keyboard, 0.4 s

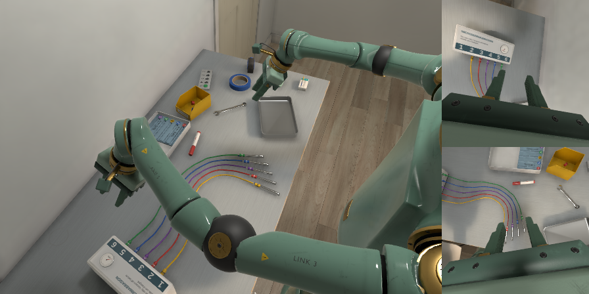R 114 694 821, -47 88 3, 7 1 100, 40. L -271 665 405, -43 89 -12, -78 -31 55, 40. Base. Camera 1054, -1 77 64, 100 1 0

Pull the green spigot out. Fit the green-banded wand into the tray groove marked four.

R> f36 L> f35
